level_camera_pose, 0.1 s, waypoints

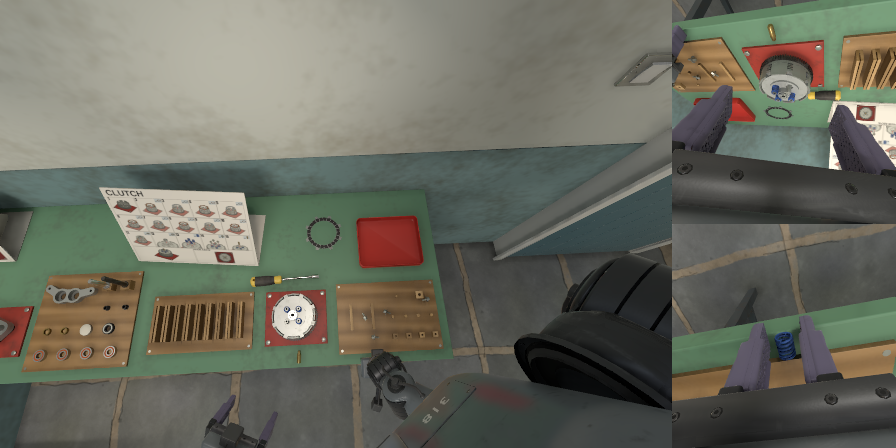R 118 1025 -64, 0 100 0, -100 0 -4, 31. L -191 793 -147, 19 83 52, -95 2 32, 94. Base. Head -39 69. Camera 1803, 0 93 36, 100 0 0
R529756234500600500400500496031 L452698213519583552405502532094 B500500500 E500500

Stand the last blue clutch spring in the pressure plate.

R529757234500600500400500496000 L452698213520583552406502533094
